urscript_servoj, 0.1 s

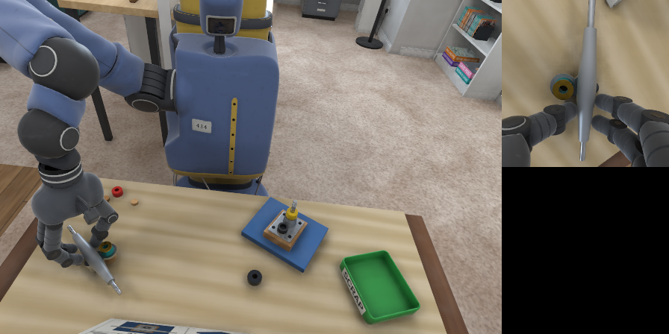R joints 151 34 -130 117 -70 35 -155, 660 -226 56, 11 -5 -99, 72 -69 11, 20, tips 0 -22 176, 15 22 178, -15 19 177. Torso joints 225. Camera 1000 58 625, -72 6 -69, 0 100 8
servoj([2.6360, 0.6010, -2.2718, 2.0352, -1.2223, 0.6163, -2.7012])
rq_move(222)
set_thumb([0.000, -0.022, 0.176])
set_index([0.015, 0.022, 0.178])
set_middle([-0.015, 0.019, 0.177])
set_torso([0.225])

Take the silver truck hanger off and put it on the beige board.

servoj([2.6416, 0.5994, -2.2702, 2.0288, -1.2282, 0.6249, -2.7077])
rq_move(203)
set_thumb([0.000, -0.029, 0.176])
set_index([0.015, 0.029, 0.178])
set_middle([-0.015, 0.027, 0.177])
